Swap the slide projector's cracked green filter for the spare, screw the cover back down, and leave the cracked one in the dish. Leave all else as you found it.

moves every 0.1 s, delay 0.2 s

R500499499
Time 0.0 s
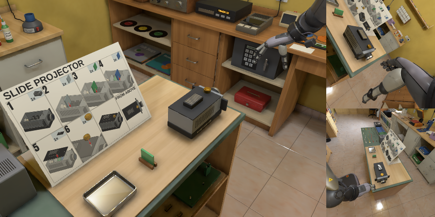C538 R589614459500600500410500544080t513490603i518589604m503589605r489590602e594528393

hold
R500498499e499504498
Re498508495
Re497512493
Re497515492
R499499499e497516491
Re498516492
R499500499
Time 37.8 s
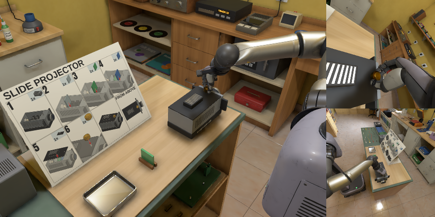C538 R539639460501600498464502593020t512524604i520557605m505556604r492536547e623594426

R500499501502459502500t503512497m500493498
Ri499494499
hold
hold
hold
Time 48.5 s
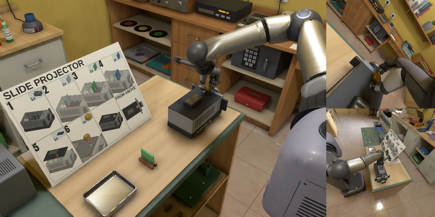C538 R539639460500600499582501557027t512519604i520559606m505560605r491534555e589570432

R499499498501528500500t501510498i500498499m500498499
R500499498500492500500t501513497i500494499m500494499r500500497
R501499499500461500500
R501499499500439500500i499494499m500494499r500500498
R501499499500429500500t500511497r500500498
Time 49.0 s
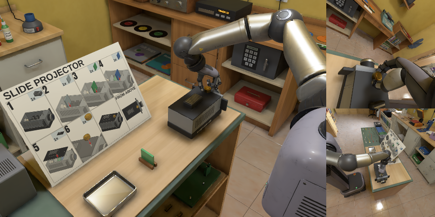C538 R538639460500600500595500530020t513524604i520556605m505557605r491534552e583569431

R501499498500425500500r500500498
R501499497500423500500t496511497i500497499r500500498
R501499497500422500500t494511497r500501498e576538494
R501499497500422500500t493511497m500497499r500501498
R501499497501422500500r500501498
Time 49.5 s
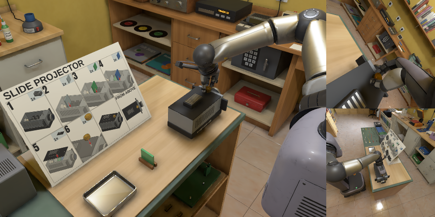C538 R538639460500600499530501595018t518523604i520554605m505555605r491534549e604572431

R500498497501422500500t490511497e561590478
R500497498502422501500r500501499e546579475
R499496499502426502500
R499496500503446503500t498508498m501497499
R499496501503468502500t498507498i499496499
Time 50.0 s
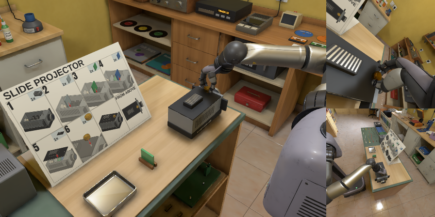C538 R539639459501600498434503575020t512524604i520557605m504557605r491536547e626600424

Rt501506498
Rt501508497i499496499
Rt501511497m500496498
Rt501512497i499496499m500496498
hold
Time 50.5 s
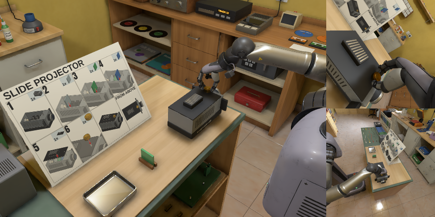C538 R539638460500600500416500554020t511523604i520556605m505556605r491536547e628603422

R499499499
hold
hold
hold
Rt502510497
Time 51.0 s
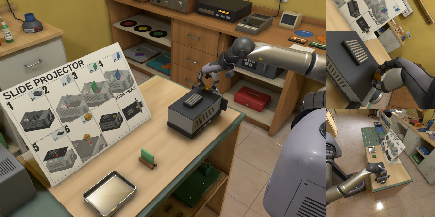C538 R539638460500600500416500554020t511523604i520556605m505556605r491536547e628603422

R499499500500504500500t501504499i500498499m500498499
R500499500499523500500t500499500i500501500m500501500
R500500499499545500500t500498500i500502500m500502500
R499500499500563500500t500497500i500503500m500503500
R499499499501572500500t500496500i500504500m500504500
R499498500502576500500t500495500i500505500m500505500r500499503
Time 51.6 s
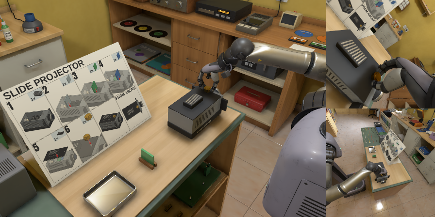C538 R539638459501600499433501574024t511521604i520558605m505558605r491536547e626599424

R499498500502577500500t501496500r500498505
R499498501502578500500t501497500r500498506
R499499500502578500500r500499505
R498499499502577500500
R498499498502577499500r500500502
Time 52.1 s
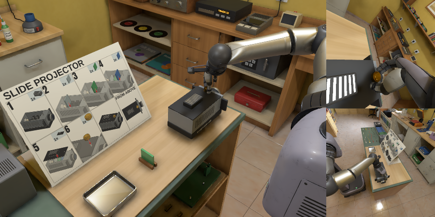C538 R539638460500600498526502596035t512516604i520563605m505563605r491534553e603574431

R498499497502577499500
R498499497501577499500e449497498
R499499497501577499500e455498496
R499499498500576500500
R499499498500576500500
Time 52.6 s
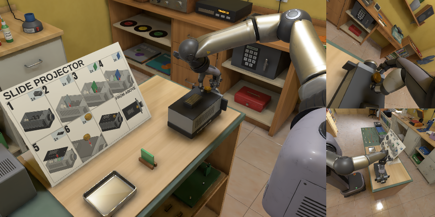C538 R539639460500600500596500527035t512515604i520563605m505563605r491534555e581570431

R499499499500576500500
R499499499500577500500
R499499499500577500500
R500499499500577500500
R500499499500577500500
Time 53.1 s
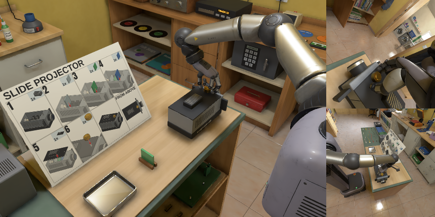C538 R538639460500600500573500432035t512515604i520563605m505563605r491534555e576574432

R501499499499577500500
R501498499499577500500
R501498498499577500500
R500499498499577500500
R500499498499577500500
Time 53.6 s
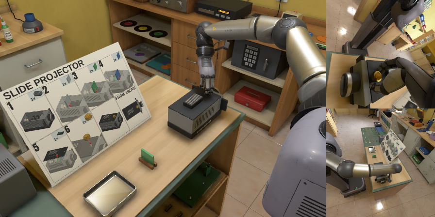C538 R539639460500600501480501402035t512515604i520563605m505563605r491534555e594576434

R500500498499577501500t500504500i500497500m500497500e576541482
R498500496499577501500t500510500i500490500m500490500
R496499496500573502500t501504500i500499500m500499500
R495497498500555503500t501506499i499499500m500498499r500500498
R496497500500530503500t501508498i499498499m500496498
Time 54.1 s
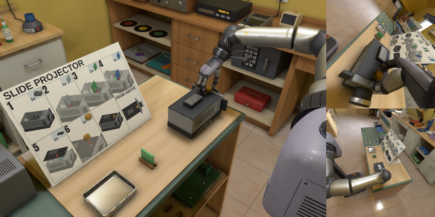C538 R540639460503600500406503466026t512521604i520559605m505561605r491534555e622591427

R498498500500492502500t501510498i499494499m500494499r500500497
R499499500500461500500t501510498e476460515
R499499500500439500500t501511497i500495499m500496499r500500498
R498498500500429500500t500510497m500495499r500500498
R497498499499424502500t499508498i500494499m500493498r500500498
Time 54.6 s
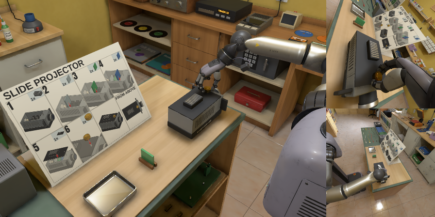C538 R539639460501600500402501478020t514525604i519557605m505558605r492534552e620589428

R496497499499423502500t497507498r500500498
R496498499498422502500i499495499r500501498
R496498499498422501500
R495498499498422501500t493506498r500501498
R496499498499422500500
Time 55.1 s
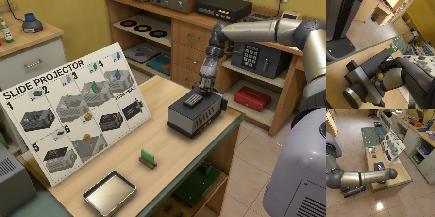C538 R540639460501600501465501406018t517526603i520555605m505558605r491534549e593577434

R497499497499422500500
R497499497499422499500t492508497i500498499r500501499
R498498498500422499500m501497499
R499498498500422498500
R501498499501422499500t498511497i499495499
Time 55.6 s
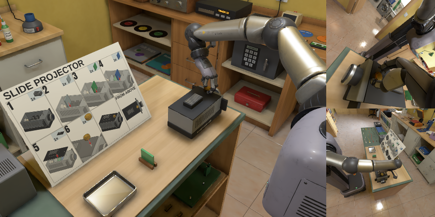C538 R538639460499600500562501422020t513523604i520556605m505556604r491536547e576575432

R501498500501422499500t502505499i499496500m500499500
R501498500500422499500
R501498499500422499500i500497500
R500498498500422499500t500508498i500497499
R500498498500423500500t500510498i500497499m500497499
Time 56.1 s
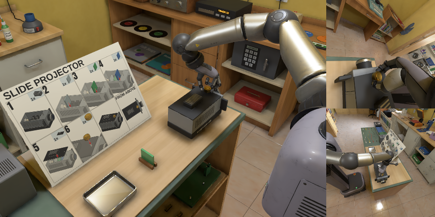C538 R538639460500600500599500514021t512523604i520557605m505557605r491536547e581568431

R500499498500423500500t499512497m500496498
R501499497500423500500t497511497
R502499497500423500500t495510497
R503499497500423500500t492510497i499498499m500497499e582558491
R501499497501424501500
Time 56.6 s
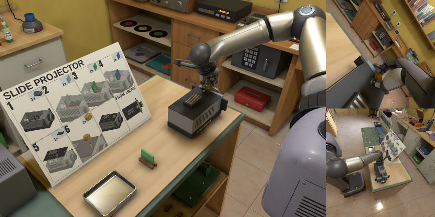C538 R538639460500600499539501592019t517524604i520554605m505556604r491536547e603570430

R499499498501426501500e562599481
R497498498501426501500t497511497i500495499m500498500e543587478
R498497499502427501500t502510498i500492499m500496500
R500496501503443501500t502506499i500495499m500496499
R501497502503465502500t501507498m500494498
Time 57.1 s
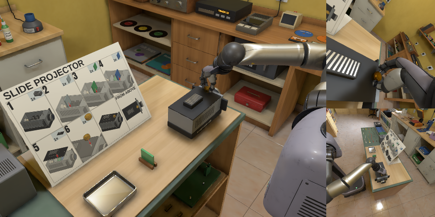C538 R538639459501600498444502583020t510524604i520556605m505558605r491536547e626600424

Rt499509497
Rt498511496
R500498501500498500500t497512496m500495498
Rt496511497i499497499
hold
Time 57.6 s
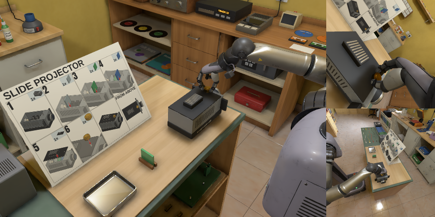C538 R538638459499600500416499554019t514524604i520554604m505557605r491536547e628605422

hold
R500499499500500500500
hold
hold
hold
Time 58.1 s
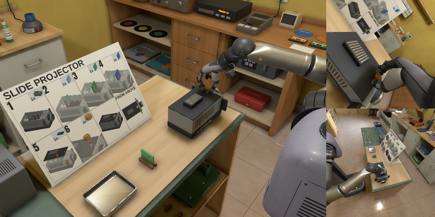C538 R538638459499600500415499553019t512524604i520554604m505557605r491536547e628605422

R499499499500500500500t501511497m500493498
hold
hold
hold
hold
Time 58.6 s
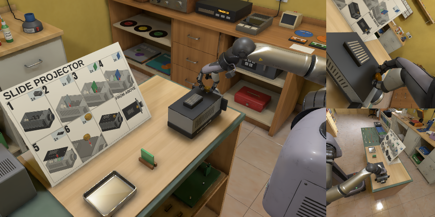C538 R538638459499600500415499553019t511524604i520554604m506558605r491536547e628605422

R500500501500501499500t501506499i500499500m500496499
R501500503500505499500t500501500i500499500m500499500e501493501
R501500502500523498500t500499500i500501500m500501500
R500500501500543498500t499498500i500503500m500503500
R500500500500561499500t499497500i500504500m500504500
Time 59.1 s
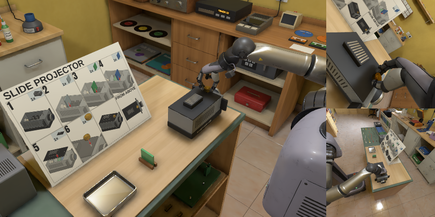C538 R538638459499600500417499556021t512523604i520555605m506558605r491536547e628603422

R499499500501571500500t500494500i500506500m500505500r500499502
R499499500502575501500i500506501m500503500r500499504
R499499500502577501500t501496500i500503501r500498505
R499499500503577500500i500502500r500499505
R499498500502578500500r500499504
